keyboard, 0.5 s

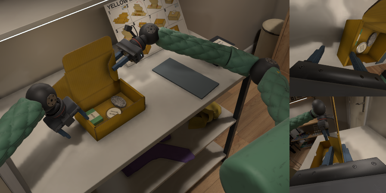R -148 676 884, -72 26 -65, -67 -1 74, 27. L -269 769 657, 27 93 25, 69 -37 62, 81. Camera 841, -2 69 72, 100 3 0

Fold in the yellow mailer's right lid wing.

R> a14 s2 x18 L> x1
